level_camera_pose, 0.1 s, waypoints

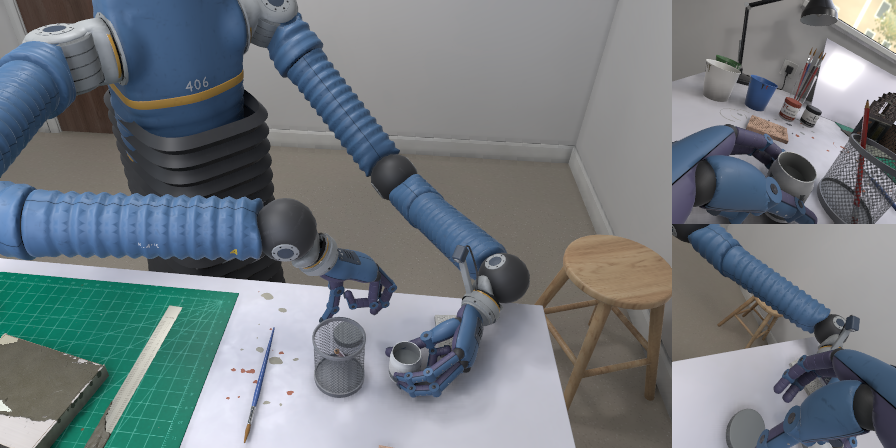R 16 669 634, 0 100 0, 94 -1 34, 70, tips 15 -1 143, 24 84 142, 6 84 142, -9 31 71. L 97 711 562, -92 37 -12, -13 1 99, 42, tips 15 -19 147, 24 -75 143, 6 -79 143, -10 -36 58. Camera 735, 0 61 79, 100 1 0
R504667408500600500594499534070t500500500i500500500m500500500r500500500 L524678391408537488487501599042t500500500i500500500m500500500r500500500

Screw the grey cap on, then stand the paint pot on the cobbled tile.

R504667409500600500594500533069t500501500m500501500 L524678391408537488487500599028t502463495i497523493m499526491
